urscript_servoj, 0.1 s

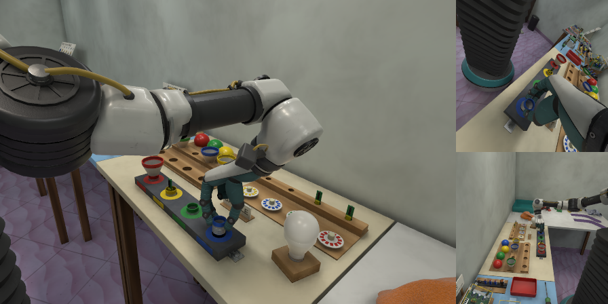R joints 16 57 65 89 -104 -98, 324 -530 53, -11 2 -99, 11 99 0, 19, tips 15 26 125, 24 60 126, 6 59 125, -10 43 56, -22 42 51. Torso joints 374. Base. Camera -51 -738 372, 82 42 -39, 48 -88 4
servoj([0.2796, 0.9913, 1.1395, 1.5588, -1.8163, -1.7019])
rq_move(205)
set_thumb([0.015, 0.026, 0.125])
set_index([0.024, 0.060, 0.126])
set_middle([0.006, 0.059, 0.125])
set_ring([-0.010, 0.043, 0.056])
set_little([-0.022, 0.042, 0.051])
set_torso([0.374])
set_base([0.000, 0.000, 0.0000])

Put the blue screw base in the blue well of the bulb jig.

servoj([0.3243, 0.9616, 1.0999, 1.5047, -1.8549, -1.7043])
rq_move(243)
set_thumb([0.016, 0.036, 0.123])
set_index([0.023, 0.054, 0.124])
set_middle([0.006, 0.056, 0.124])
set_ring([-0.011, 0.042, 0.056])
set_little([-0.022, 0.042, 0.050])
set_base([0.000, 0.000, 0.0001])
